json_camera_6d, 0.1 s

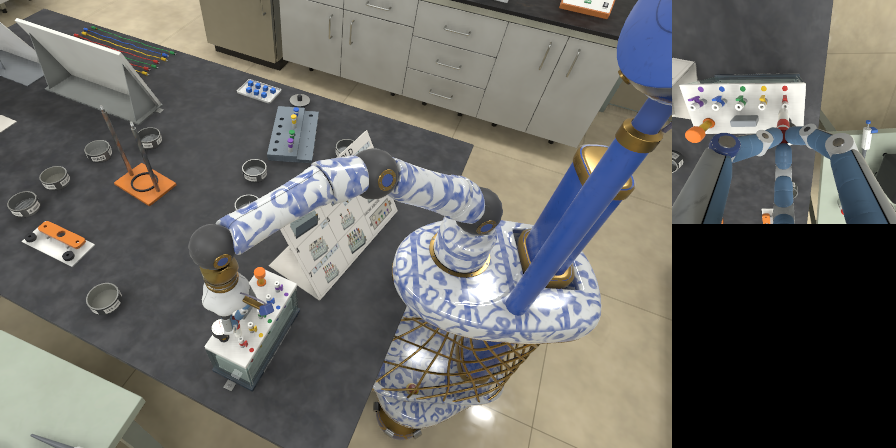R -211 194 924, -4 62 78, -83 42 -38, 7, tips 0 -10 144, 10 5 144, -11 6 144. Base. Camera 1924, 4 -63 -78
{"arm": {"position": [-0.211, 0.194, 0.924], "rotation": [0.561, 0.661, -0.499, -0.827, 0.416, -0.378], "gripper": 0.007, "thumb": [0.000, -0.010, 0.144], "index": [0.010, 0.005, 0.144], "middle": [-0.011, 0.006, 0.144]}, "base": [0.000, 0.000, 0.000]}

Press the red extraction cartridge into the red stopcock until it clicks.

{"arm": {"position": [-0.208, 0.199, 0.924], "rotation": [0.560, 0.669, -0.489, -0.826, 0.409, -0.387], "gripper": 0.000, "thumb": [0.000, 0.001, 0.138], "index": [-0.007, -0.004, 0.133], "middle": [0.005, -0.003, 0.134]}, "base": [0.000, 0.000, 0.000]}
